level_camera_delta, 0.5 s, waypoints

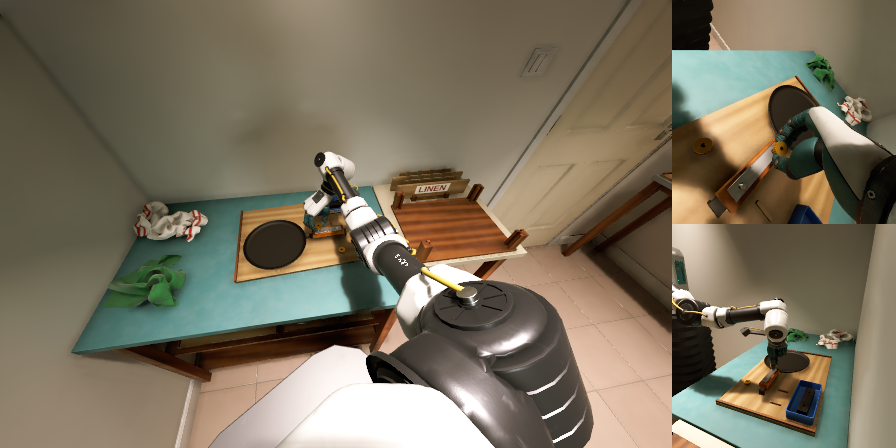R -60 609 549, 0 100 0, -84 -1 -55, 17, tips 16 31 124, 24 63 126, 6 62 125, -10 43 56, -22 42 51. Base. Head -38 47. Camera 1493, 1 74 67, 100 -1 0

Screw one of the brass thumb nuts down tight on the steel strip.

R500508501500500500485t502516495i498491497m500493497r500499500l500500500 B500500500 E501500
